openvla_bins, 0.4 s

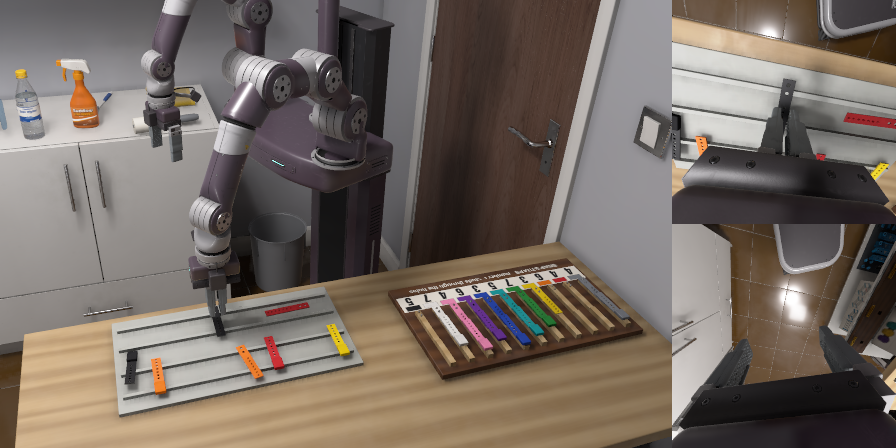R -439 -194 1743, -4 85 53, 65 42 -63, 94. L -248 174 1402, -4 85 52, 95 -13 29, 11. Base. Camera 950, 3 -85 -53

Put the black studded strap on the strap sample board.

128 128 128 128 128 128 255 125 137 139 128 128 128 29 128 128 128
